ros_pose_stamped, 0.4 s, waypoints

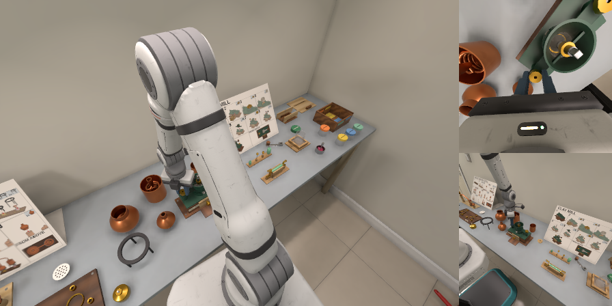R 457 56 113, 1 0 -100, -64 -77 0, 26. Base. Camera -7 110 790, 59 -35 -73, -50 -86 0
pose: {position: {x: 0.4572, y: 0.0556, z: 0.1131}, orientation: {x: -0.941, y: 0.339, z: -0.002, w: 0.002}}
gripper: {position: 0.0257}
base: {forward: 0.0000, left: 0.0000, turn_left: 0.000}

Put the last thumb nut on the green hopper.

pose: {position: {x: 0.4561, y: 0.0558, z: 0.1118}, orientation: {x: -0.690, y: 0.724, z: 0.000, w: 0.005}}
gripper: {position: 0.0154}
